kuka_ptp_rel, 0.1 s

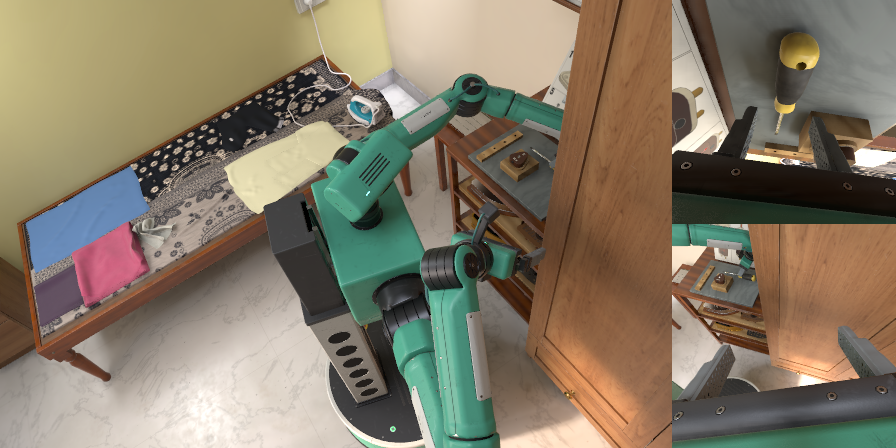R joints 11 106 64 134 -50 79 27, 284 -247 549, 68 39 -62, 60 -78 17, 110. L joints 92 20 -112 63 -95 97 -34, 713 257 75, -12 49 -86, -97 -25 0, 55. Torso joints 556. Base. Camera 25 -734 1391, -4 62 -78, 95 -23 -23

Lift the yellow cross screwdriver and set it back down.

; hold
